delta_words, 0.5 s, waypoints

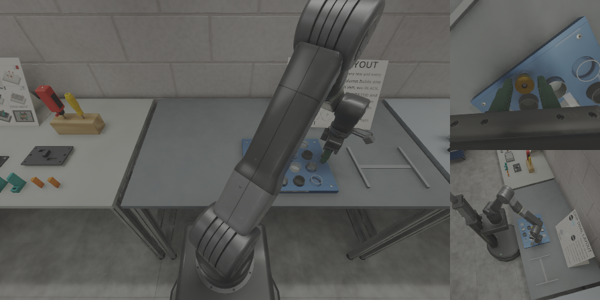R 388 609 505, 0 100 0, -54 0 -84, 39. Base. Head 0 49. Camera 670, 0 75 66, 100 0 0

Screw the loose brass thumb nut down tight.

R right 1 away 1 ccw 68 B500500500 E499500
